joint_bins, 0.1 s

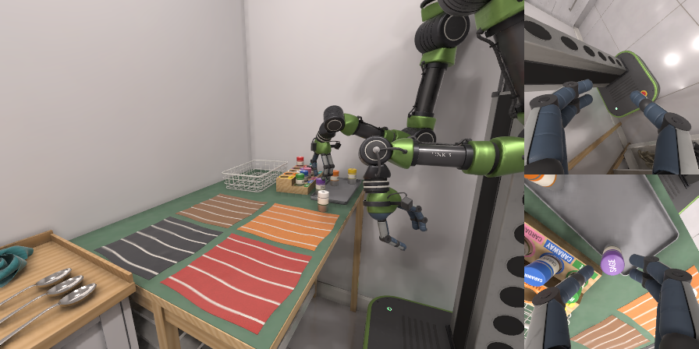R joints -33 2 111 -39 -98 -115, 452 -58 873, 1 0 -100, -74 67 0, 50, tips 0 -34 145, 12 33 146, -12 33 147. L joints 7 -34 127 -15 -98 -150, 148 239 807, -60 -22 -77, 51 64 -58, 53, tips 0 35 146, 12 -34 146, -12 -34 146. Torso joints 632. Base. Camera 217 912 1127, 45 -86 -25, -89 -45 -4

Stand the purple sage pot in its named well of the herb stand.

128 127 126 128 130 130 102 128 128 128 128 128 128 128 128 128 128 128 128 128 128 128 107 128 128 128 128 128 128 128 128 128 128 128 128 128
